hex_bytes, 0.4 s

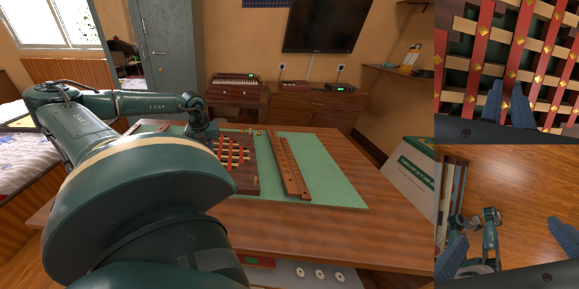R 427 88 -257, 0 100 0, 41 0 -91, 110. L -33 383 510, 19 97 14, 98 -18 -9, 13. Base. Head 66 35. Camera 1229, 0 57 82, 100 0 0

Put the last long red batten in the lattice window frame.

8008008008008008000007F77FE83194B819859EF6800800800800800
